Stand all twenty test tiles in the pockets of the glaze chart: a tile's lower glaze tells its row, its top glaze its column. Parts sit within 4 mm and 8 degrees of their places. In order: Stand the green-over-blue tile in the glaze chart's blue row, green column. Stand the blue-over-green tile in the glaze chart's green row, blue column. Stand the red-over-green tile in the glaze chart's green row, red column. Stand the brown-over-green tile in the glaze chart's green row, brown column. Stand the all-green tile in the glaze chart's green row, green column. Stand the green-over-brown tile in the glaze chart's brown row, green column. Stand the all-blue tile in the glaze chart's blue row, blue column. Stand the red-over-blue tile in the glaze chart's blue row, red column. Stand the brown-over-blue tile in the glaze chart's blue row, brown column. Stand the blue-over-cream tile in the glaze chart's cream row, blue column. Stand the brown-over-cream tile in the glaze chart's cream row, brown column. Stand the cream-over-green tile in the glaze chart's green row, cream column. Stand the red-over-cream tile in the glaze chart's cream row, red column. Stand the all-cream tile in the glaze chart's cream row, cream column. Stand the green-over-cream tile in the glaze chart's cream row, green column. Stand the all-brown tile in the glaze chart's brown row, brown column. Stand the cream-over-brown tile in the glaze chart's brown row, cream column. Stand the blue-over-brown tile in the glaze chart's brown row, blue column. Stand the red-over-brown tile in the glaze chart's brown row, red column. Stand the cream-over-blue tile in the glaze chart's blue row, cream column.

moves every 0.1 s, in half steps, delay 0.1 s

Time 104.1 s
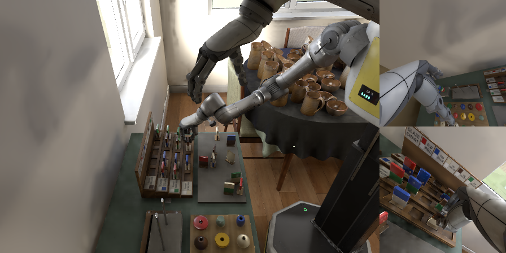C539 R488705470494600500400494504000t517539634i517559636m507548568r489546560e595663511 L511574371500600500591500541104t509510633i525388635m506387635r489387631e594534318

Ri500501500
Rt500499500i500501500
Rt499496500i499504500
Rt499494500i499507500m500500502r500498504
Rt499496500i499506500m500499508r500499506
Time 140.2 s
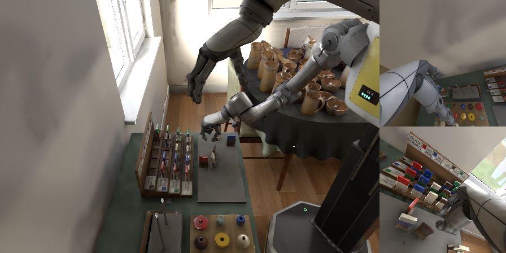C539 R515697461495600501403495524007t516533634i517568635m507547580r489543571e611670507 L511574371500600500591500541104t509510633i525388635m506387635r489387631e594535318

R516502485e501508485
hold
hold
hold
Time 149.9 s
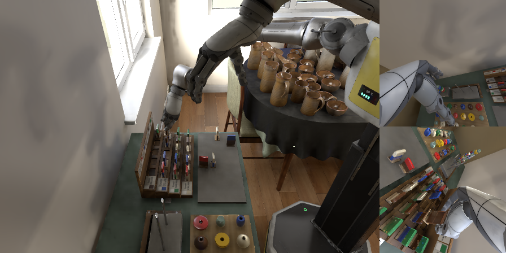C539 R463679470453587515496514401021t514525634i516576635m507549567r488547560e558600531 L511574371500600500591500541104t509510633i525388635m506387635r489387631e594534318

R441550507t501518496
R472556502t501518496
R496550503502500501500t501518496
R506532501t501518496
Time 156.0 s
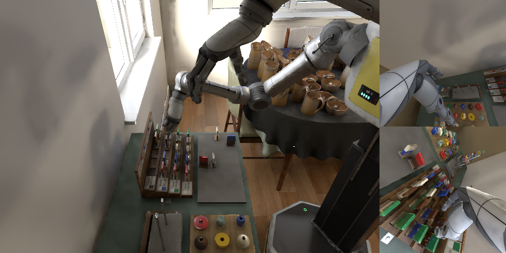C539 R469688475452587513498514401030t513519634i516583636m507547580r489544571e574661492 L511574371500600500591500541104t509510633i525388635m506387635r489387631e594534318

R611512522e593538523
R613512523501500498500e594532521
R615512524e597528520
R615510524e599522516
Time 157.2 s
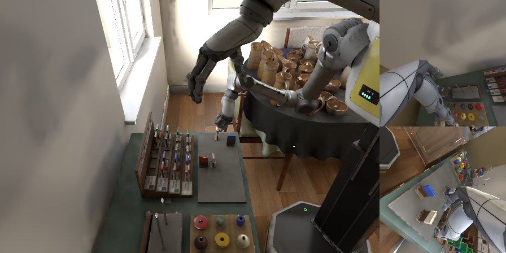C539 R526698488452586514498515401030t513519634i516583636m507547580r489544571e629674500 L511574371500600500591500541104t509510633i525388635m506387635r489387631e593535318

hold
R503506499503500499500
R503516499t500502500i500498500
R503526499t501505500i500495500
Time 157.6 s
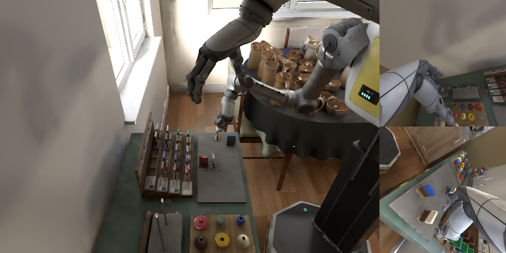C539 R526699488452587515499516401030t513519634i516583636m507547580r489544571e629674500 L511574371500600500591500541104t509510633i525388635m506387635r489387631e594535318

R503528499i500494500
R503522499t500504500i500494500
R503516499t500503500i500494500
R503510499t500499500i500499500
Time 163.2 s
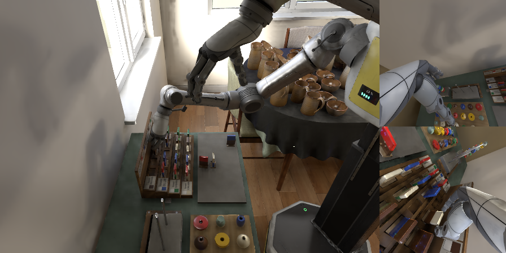C539 R451693456453587514497514401028t514520634i516580635m507548574r489546566e558652477 L511574371500600500591500541104t509510633i525388635m506387635r489387631e594534318

R565452509501530498500m500499505r500498504e551546496
R591470515503544499500e577564484
R605492517502554501500e596570475
R611508518502558501500e604566468
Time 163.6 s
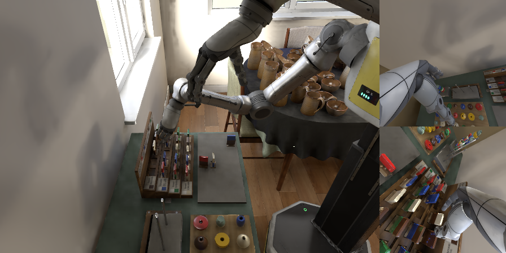C539 R466686459459587526473515405030t513519634i516583635m507547580r489543571e569662477 L511574371500600500591500541104t509510633i525388635m506387635r489387631e594534318

R612514521500558500500e601558460
R612518521501558498500e599546479
R609518522503558499500e595534510
R609518522503556499500e591524533
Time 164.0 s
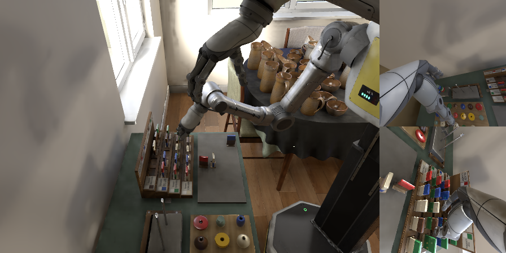C539 R489689464472587540437515424030t513519634i516583635m507547580r489543571e592674472 L511574371500600500591500541104t509510633i525388635m506387635r489387631e594534318

R611518522503556499500e585516541
R611518522501558498500e578510542
R610518520501558498500e570504543
R609518522503556499500e567504528
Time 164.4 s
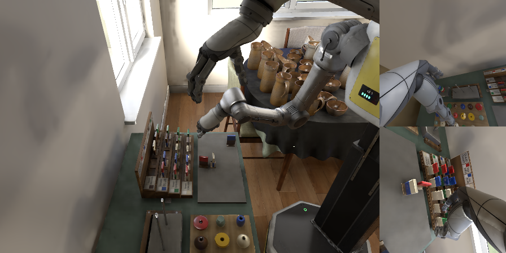C539 R513693469491587548411515456030t513519634i516583635m507547580r489543571e611678480 L511574371500600500591500541104t509510633i525388635m506387635r489387631e593534318

R607518522503554499500e559500524
R597516520501550498500e548496525
R581514517501542498500e538496514
R557510512502530496500e523498502
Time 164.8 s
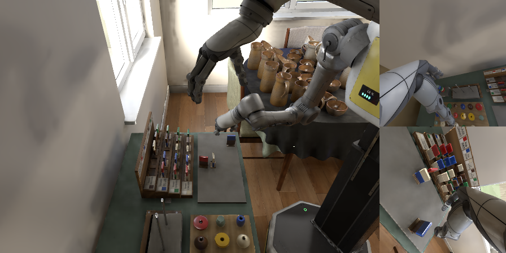C539 R534696473509587549402515491030t513519634i516583636m507547580r489543571e626678486 L511574371500600500591500541104t509510633i525388635m506387635r489387631e593535318

R535506506502518496500e508500502
R517502502501508498500e499500502
hold
hold
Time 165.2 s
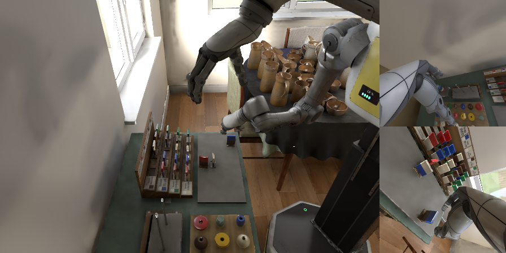C539 R540698475515587548401516502030t513519634i516583635m507547580r489543571e630678487 L511574371500600500591500541104t509510633i525388635m506387635r489387631e593535318

hold
R502508501
R500518500t500502500i500498500
R500528500t501505500i500495500
R502530501
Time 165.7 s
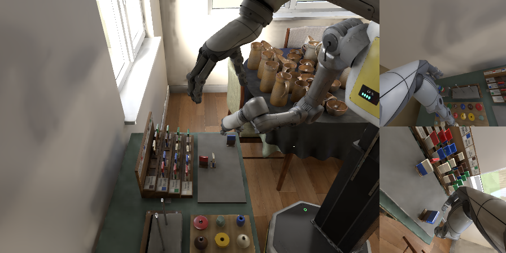C539 R540700475516586548401516502028t514520634i516582636m507547580r489543571e631678487 L511574371500600500591500541104t509510633i525388635m506387635r489387631e593535318

R503524499t501504500i500495500
R503516499t501503500i500495500
R503512499t500499500i500499500
R503508499t500507499i500493499m500500499r500500499
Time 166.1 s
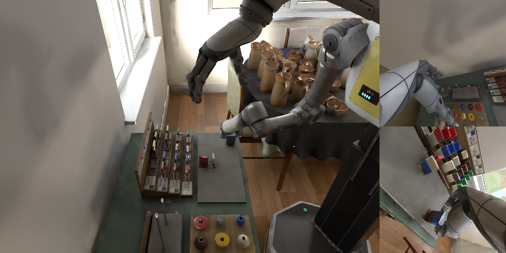C539 R540705475516587548401516502023t514523634i516578636m507547580r489543571e632678488 L511574371500600500591500541104t509510633i525388635m506387635r489387631e593535318

Rt501514497i502486497m500500497r500500497
Rt501519496i502482495m500500496
Rt501518496r500500497
Rt501519496i502482496m500500497r500500497
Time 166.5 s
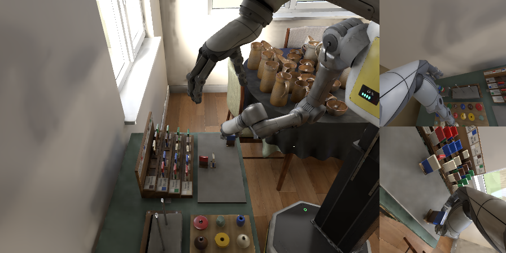C539 R540706475515587548401516502021t514524634i516576635m507547577r489543568e633678488 L511574371500600500591500541104t509510633i525388635m506387635r489387631e593535318

R503496499t501520496m500500497r500500497
R502484501t501520496m500500497r500500497
R496468498500496500500t501519495i503481495m500500497r500501497
R480444490500488500500t501518496m500500497r500501497
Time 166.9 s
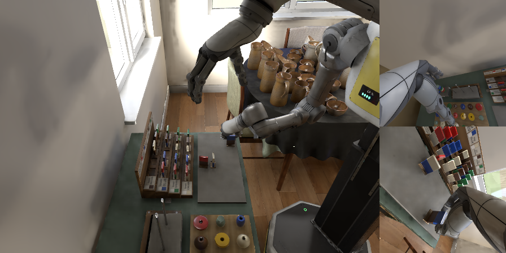C539 R540704475515587548401516502020t514525634i516577636m507547573r489544564e632678488 L511574371500600500591500541104t509510633i525388635m506387635r489387631e593535318

R462428482500480500500t501518496m500500497
R438432472500468500500t501518496m500501497r500501498e416492517
R419446466500456500500t501518496
R407462462500450500500t501518495r500501499
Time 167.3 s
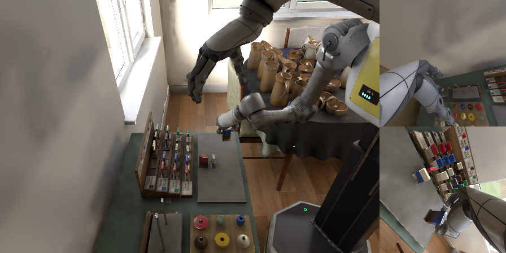C539 R529692471506587550403516484021t514525634i517576636m507548569r489545561e616677491 L511574371500600500591500541104t509510633i525388635m506387635r489387631e593535318

R402472460500448500500t501518495m500501499r500502499
R402476460499446502500t501518495
R404474460499446502500t501518496
R403474462497446501500t501518496
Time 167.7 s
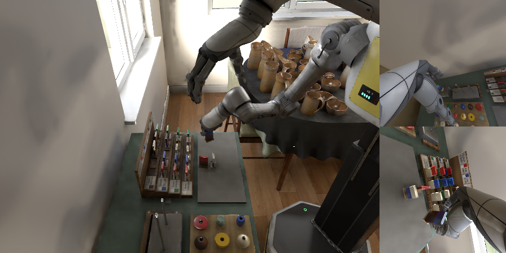C539 R510687463490586550413517453021t514525634i517576636m507549568r489547560e602673494 L511574371500600500591500541104t509510633i525388635m506387635r489387631e594534318

R401476461497446501500t501518496
R401476461497446501500t501518496
R400476463497446501500t501518496
R400476463497446501500t501518496
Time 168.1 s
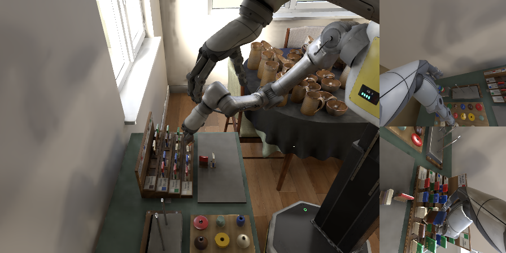C539 R489682455473586542438518424021t514525634i517576635m507549567r489547560e583664498 L511574371500600500591500541104t509510633i525388635m506387635r489387631e594534318

R400476463497448501500t501518496
R400482463497446501500t501518496
R402492464497448501500t501518496e413436469
R415520470497454501500t501518496e430450457
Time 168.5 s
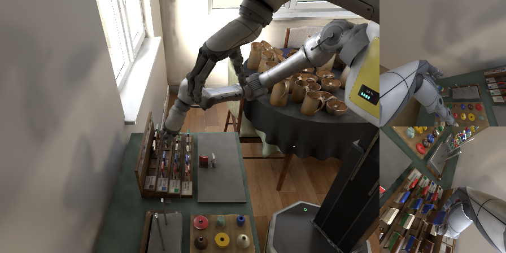C539 R466678446459587529471518406021t514525634i517576635m507549567r489547560e564650498 L511574371500600500591500541104t509510633i525388635m506387635r489387631e594534318

R434548475497464501500t501518496
R462560486499478502500t501518496
R487558494t501518496
R501542498499498502500t501518496
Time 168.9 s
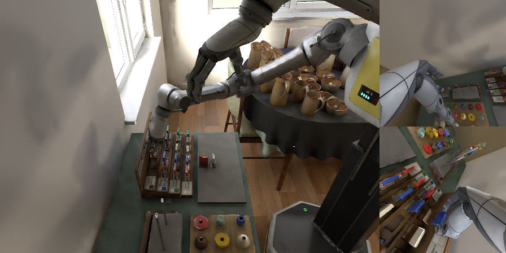C539 R451687441454587517497517402021t514525634i517576635m507549567r489547560e553643490 L510574371500600500591500541104t509510633i525388635m506387635r489387631e594534318

R504524500t501518496
R504510500t501518496
Rt501518496
Rt501518496
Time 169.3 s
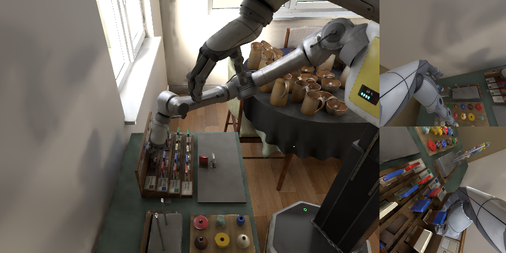C539 R451693441453587516498517401021t514525634i517576635m507549567r489547560e554644489 L511574371500600500591500541104t509510633i525388635m506387635r489387631e594534318

Rt501518496
Rt501518496
R504496500496502503500t501518496
R504498500492504503500t501518496
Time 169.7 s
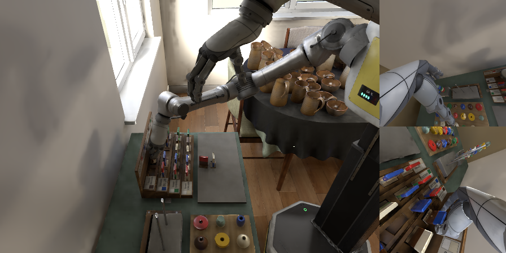C539 R451693441453587516497517401021t514525634i517576635m507549567r489547560e554644489 L511574371500600500591500541104t509510633i525388635m506387635r489387631e594534318

R504504500t501518496
R504506500497502501500t501518496
R504506497t501518496
R504506497t500514497i501486497
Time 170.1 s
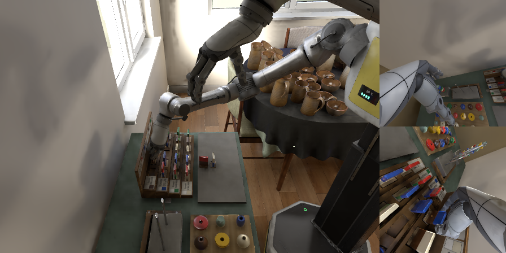C539 R451695441452587514495513401021t514525634i517576635m507549567r489547560e555646489 L511574371500600500591500541104t509510633i525388635m506387635r489387631e594534318

R503506499t500505499i500495499
R504508500t500499500i500501500
hold
Ri501501500
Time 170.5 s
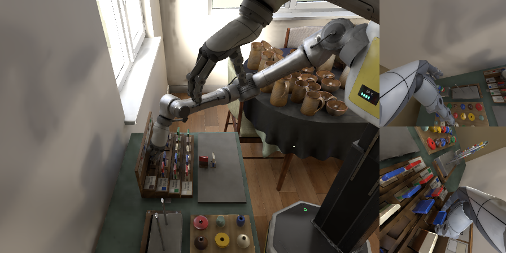C539 R451697441452587514495513401024t514523634i516578636m507549567r489547560e556646489 L511574371500600500591500541104t509510633i525388635m506387635r489387631e594534318

Rt500499500
Rt499498500i500502500
Rt500497500i500502500
R503494499t500499500m500500501
R503490499m500499502r500499502
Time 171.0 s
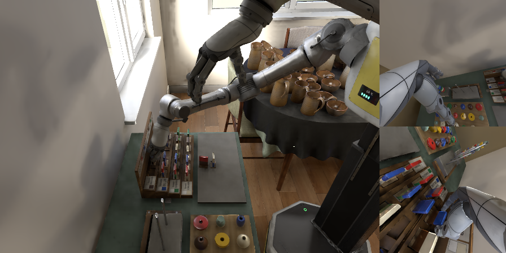C539 R451697441452587514495513401027t514521634i517580636m507549567r489547560e556646489 L511574371500600500591500541104t509510633i525388635m506387635r489387631e594534318

R503484499500506500500
R503476499500512500500t500499500i500501500m500499502r500499502
R504462497500524500500m500499506r500498505
R509452495502536501500t500499500i499501500m500499507r500498507
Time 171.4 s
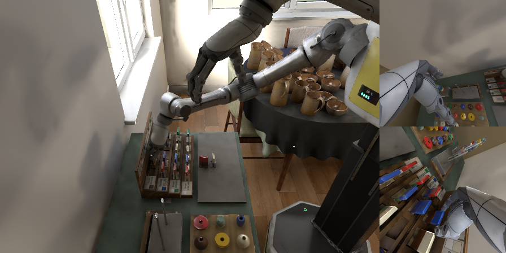C539 R451693441453587517489513401027t514521634i517581636m507548570r489546562e556646489 L511574371500600500591500541104t509510633i525388635m506387635r489387631e594534318

R529466494502544501500m500500507r500498507
R554488495502550501500m500500505
R571504496500556500500r500500502e558562468
R580508496500560500500r500500501
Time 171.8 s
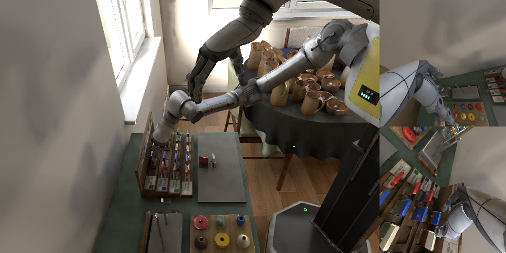C539 R459688441461587531457513410028t514520634i516582636m507547579r489543570e561652488 L511574371500600500591500541104t509510633i525388635m506387635r489387631e594534318

R582510495503562499500m499500501r500500501
R581510497503562499500
R581510497503560499500m500500501
R581512497503560499500
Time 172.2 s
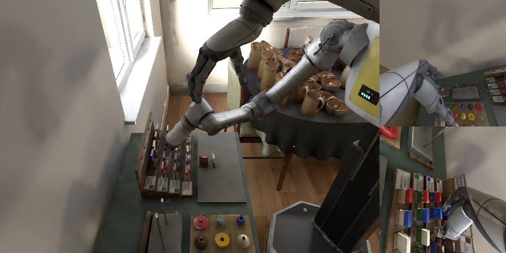C539 R475690441479587544423513437028t514520634i516582636m506547580r489543571e574665479 L511574371500600500591500541104t509510633i525388635m506387635r489387631e594534318

R581510497504562497500
R580510499502562496500
R580510499502562496500e528516456
R578512500502560496500e518510471
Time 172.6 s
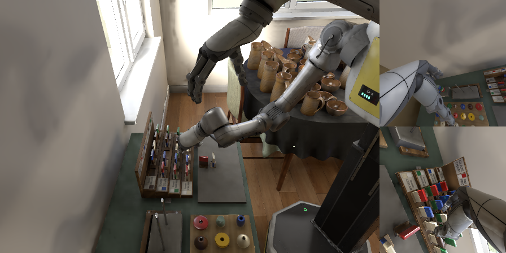C539 R493692442501587549404514476028t514520634i516582636m507547580r489543571e585671468 L511574371500600500591500541104t509510633i525388635m506387635r489387631e594534318

R562516501504556497500e511506468
R542522500502550496500
R522520500501536498500
R510516498501522498500
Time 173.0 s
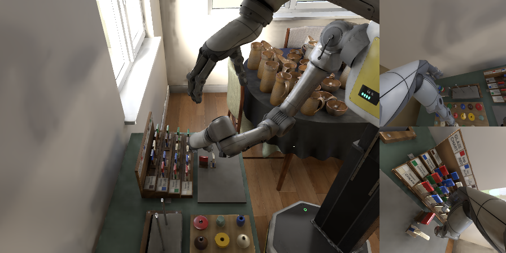C539 R504696442520587544402515514028t514520634i516582636m507547580r489543571e589673461 L511574371500600500591500541104t509510633i525388635m506387635r489387631e594534318

R504508497
R503502499
hold
hold
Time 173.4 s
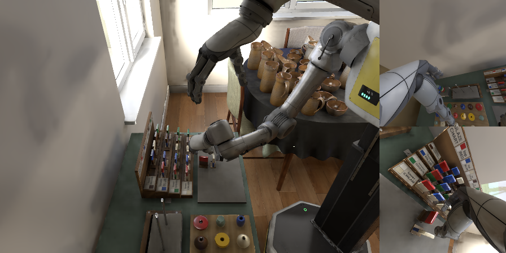C539 R505698442523587544403516521028t514520634i516582636m507547580r489543571e589673459 L511574371500600500591500541104t509510633i525388635m506387635r489387631e594534318

R503508499
R503518499503500499500t500501500i500498500
R503526499t501505500i500494500
R501528498
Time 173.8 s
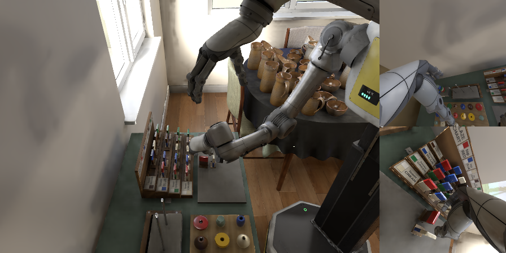C539 R505701442524586545403516521027t514520634i516581636m507547580r489543571e589673459 L511574371500600500591500541104t509510633i525388635m506387635r489387631e594534318

R503522499t501504500i500494500
R504516502t500499500i500494500
R502512501t500503500i500495499
R502508501t501511498i502489497m500500497r500500498
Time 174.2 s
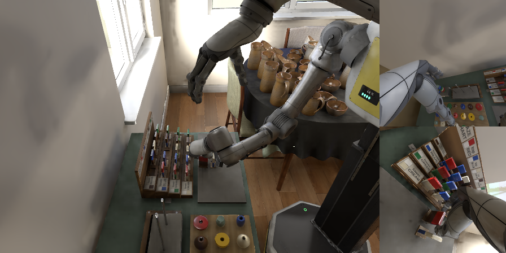C539 R505705442524586545403516521024t514522634i516576636m507547580r489543571e590674459 L511574371500600500591500541104t509510633i525388635m506387635r489387631e594534318

Rt502520496i503484496r500500497
Rt502522495i503483495m500500496r500500497
Rt502521495i502483495m500500497r500500497
Rt502521495i502482495m500500497r500500497
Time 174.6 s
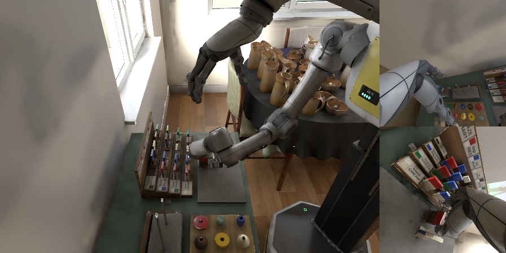C539 R505706442524586545403516521021t514523634i517574635m507547576r489544568e590674459 L511574371500600500591500541104t509510633i525388635m506387635r489387631e594534318

R503498499t502520495m500500497r500500497
R503488499500496500500t502519496m500500497r500500497
R503472499500490500500t502519496m500500497r500501497
R499442497500480500500t501514497i501488497m500500497r500501497
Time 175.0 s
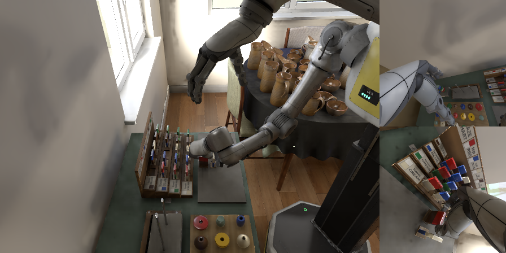C539 R505705442523586545403516519021t514523634i517575635m507547573r489544564e590674459 L511574371500600500591500541104t509510633i525388635m506387635r489387631e594535318

R494420495500468500500t501509499i501492499m500500497
R475414488500454500500t501510498m500501497r500501498e462484528
R453422482501442498500t501512498i501489498e448476535
R435438478501438498500t501514497i501486496r500501499e442470534
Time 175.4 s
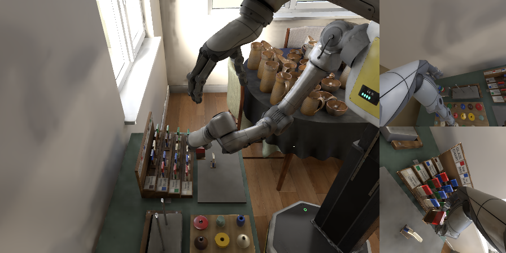C539 R500689440510586550402516492022t514524634i517576636m507548569r489545561e587673463 L511574371500600500591500541104t509510633i525388635m506387635r489387631e594534318

R427454476500436500500t501515497i502484496m500501499r500501499
R423464476497436501500t501517496i502482495
R423466476497436501500t502519495i503481495
R421466475497436501500t502519495
